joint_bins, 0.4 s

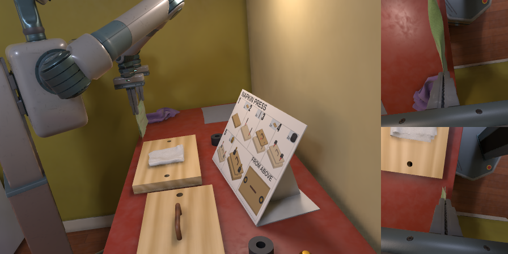R joints 113 -6 -113 116 -78 58 55, 378 118 171, 0 0 -100, -85 52 0, 2. L joints 94 60 -97 123 89 -86 -59, 497 315 170, 0 0 -100, -85 52 0, 2. Torso joints 750. Base. Camera -73 -1126 565, 47 80 -36, 83 -54 -14

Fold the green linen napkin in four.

127 120 129 129 124 126 138 0 125 136 127 137 124 129 129 0 128 128 128 128
